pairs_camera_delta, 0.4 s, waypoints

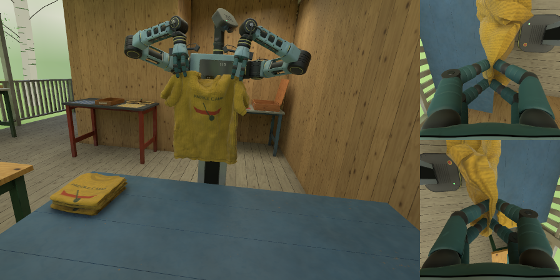R -130 -302 1039, 5 100 6, -13 7 -99, 0, tips 18 -2 130, 19 11 131, -19 2 130, -19 -10 131. L 120 -280 1016, -22 97 9, 8 -8 99, 0, tips 20 9 128, 19 -7 127, -19 -8 128, -19 6 127. Base. Camera 533, 6 -96 -29

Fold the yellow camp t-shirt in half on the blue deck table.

R: position x=-1 y=+4 z=-7 rotation rx=+0.5 ry=+0.0 rz=-0.2 thumb thumb_x=+1 thumb_y=+29 thumb_z=-23 index index_x=+0 index_y=-45 index_z=-38 middle middle_x=+0 middle_y=-40 middle_z=-38 ring ring_x=+0 ring_y=+44 ring_z=-38 | L: position x=-1 y=+4 z=-7 rotation rx=+0.2 ry=-0.4 rz=-0.2 thumb thumb_x=-1 thumb_y=-25 thumb_z=-16 index index_x=+0 index_y=+34 index_z=-27 middle middle_x=+0 middle_y=+36 middle_z=-29 ring ring_x=+0 ring_y=-34 ring_z=-28 | base forward=+2 left=+0 turn_left=+0.0
